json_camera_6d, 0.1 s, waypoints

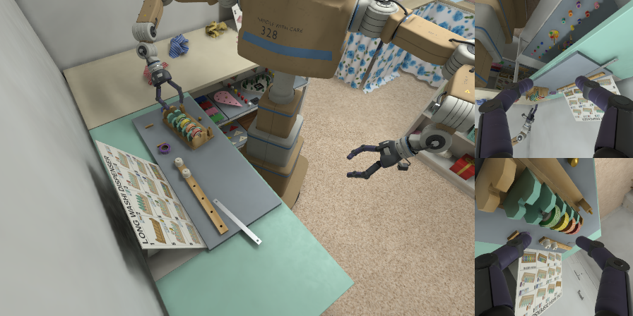R -281 -240 1098, 41 88 24, 88 -31 -35, 60, tips 0 -39 145, 0 38 146. L 375 24 823, -62 33 71, -27 76 -59, 57, tips 0 37 146, 0 -36 146. Base. Camera 1675, 0 -61 -80
{"right": {"position": [-0.281, -0.240, 1.098], "rotation": [0.235, -0.358, 0.903, 0.883, -0.309, -0.353], "gripper": 0.060, "thumb": [0.000, -0.039, 0.145], "index": [0.000, 0.038, 0.146]}, "left": {"position": [0.375, 0.024, 0.823], "rotation": [0.735, 0.557, 0.386, -0.269, 0.763, -0.587], "gripper": 0.057, "thumb": [0.000, 0.037, 0.146], "index": [0.000, -0.036, 0.146]}, "base": [0.000, 0.000, 0.000]}

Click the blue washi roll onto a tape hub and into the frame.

{"right": {"position": [-0.295, -0.258, 1.103], "rotation": [0.614, -0.412, 0.673, 0.689, -0.138, -0.712], "gripper": 0.060, "thumb": [0.000, -0.039, 0.145], "index": [0.000, 0.038, 0.146]}, "left": {"position": [0.376, 0.025, 0.823], "rotation": [0.733, 0.556, 0.392, -0.267, 0.765, -0.586], "gripper": 0.057, "thumb": [0.000, 0.037, 0.146], "index": [0.000, -0.036, 0.146]}, "base": [0.000, 0.000, -0.001]}
